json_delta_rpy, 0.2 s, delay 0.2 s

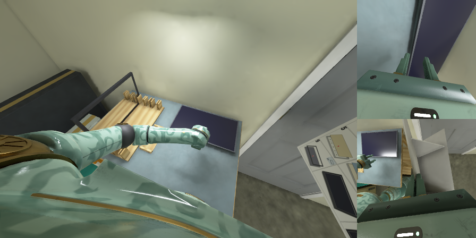R 324 -463 457, 39 19 -90, 26 -96 -9, 3. L 447 43 87, 51 -1 -86, 86 -1 51, 36. Base. Head 22 51. Camera 88 28 679, 58 24 -78, 37 -93 0

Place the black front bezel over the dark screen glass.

{"right": {"grip": 0.00}, "left": {"position": {"x": -0.2, "y": 0.1, "z": 0.8}}}
